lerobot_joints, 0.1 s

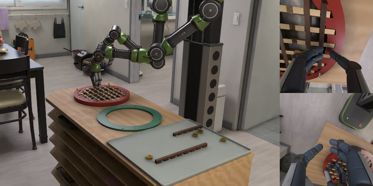R joints 25 -6 136 -22 -95 -153, 380 -402 973, 0 0 -100, -50 87 0, 17, tips 0 -17 146, 12 16 146, -12 16 146. L joints -45 42 52 30 -66 129, 520 -292 885, 0 0 -100, 0 -100 0, 15, tips 0 17 146, 12 -16 147, -12 -16 146. Torso joints 640. Base. Camera 1501 1530 1527, -56 -76 -32, -81 58 3
{"right_j1.pos": 24.6, "right_j2.pos": -5.6, "right_j3.pos": 135.8, "right_j4.pos": -21.6, "right_j5.pos": -95.2, "right_j6.pos": -153.4, "right_grip.pos": 13, "right_thumb_x.pos": 0.0, "right_thumb_y.pos": -17.5, "right_thumb_z.pos": 145.5, "right_index_x.pos": 11.5, "right_index_y.pos": 16.2, "right_index_z.pos": 146.4, "right_middle_x.pos": -11.5, "right_middle_y.pos": 16.4, "right_middle_z.pos": 146.5, "left_j1.pos": -45.2, "left_j2.pos": 41.6, "left_j3.pos": 51.8, "left_j4.pos": 29.7, "left_j5.pos": -65.6, "left_j6.pos": 129.5, "left_grip.pos": 12, "left_thumb_x.pos": 0.0, "left_thumb_y.pos": 16.8, "left_thumb_z.pos": 145.6, "left_index_x.pos": 11.5, "left_index_y.pos": -15.8, "left_index_z.pos": 146.6, "left_middle_x.pos": -11.5, "left_middle_y.pos": -15.7, "left_middle_z.pos": 146.5, "t1.pos": 640.3, "forward.pos": 0.0, "left.pos": 0.0, "turn_left.pos": 0.0}

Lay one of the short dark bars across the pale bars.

{"right_j1.pos": 24.6, "right_j2.pos": -5.6, "right_j3.pos": 135.8, "right_j4.pos": -21.6, "right_j5.pos": -95.2, "right_j6.pos": -153.4, "right_grip.pos": 14, "right_thumb_x.pos": 0.0, "right_thumb_y.pos": -17.2, "right_thumb_z.pos": 145.9, "right_index_x.pos": 11.5, "right_index_y.pos": 15.8, "right_index_z.pos": 146.5, "right_middle_x.pos": -11.5, "right_middle_y.pos": 16.0, "right_middle_z.pos": 146.6, "left_j1.pos": -45.3, "left_j2.pos": 41.9, "left_j3.pos": 50.4, "left_j4.pos": 29.8, "left_j5.pos": -64.7, "left_j6.pos": 129.0, "left_grip.pos": 13, "left_thumb_x.pos": 0.0, "left_thumb_y.pos": 17.5, "left_thumb_z.pos": 145.3, "left_index_x.pos": 11.5, "left_index_y.pos": -15.8, "left_index_z.pos": 146.6, "left_middle_x.pos": -11.5, "left_middle_y.pos": -15.2, "left_middle_z.pos": 146.4, "t1.pos": 640.3, "forward.pos": 0.0, "left.pos": 0.0, "turn_left.pos": 0.0}
